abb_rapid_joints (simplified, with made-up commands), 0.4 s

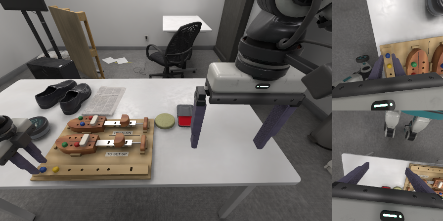R joints 114 38 -87 116 -65 97 -100, 351 -126 276, 0 0 -100, 0 100 0, 128. L joints 93 80 -104 104 88 -79 -64, 402 439 63, 0 0 -100, 100 2 0, 29. Torso joints 307. Base. Camera 154 1 534, 75 1 -66, 1 -100 0
T_ROB_R: MoveAbsJ [114.4,37.9,-87.0,116.1,-64.5,97.2,-99.6], v10, fine, tool0;
T_ROB_R: g_MoveTo 128.0;
T_ROB_L: MoveAbsJ [92.9,79.5,-104.0,103.9,87.6,-78.9,-64.0], v10, fine, tool0;
T_ROB_L: g_MoveTo 29.1;
Set_torso [306.6];
Set_base [0.0,0.0,0.0];

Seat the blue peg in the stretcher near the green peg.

T_ROB_L: MoveAbsJ [90.9,78.8,-104.7,103.1,86.7,-76.5,-63.9], v50, fine, tool0;
Set_base [-0.1,0.0,0.0];
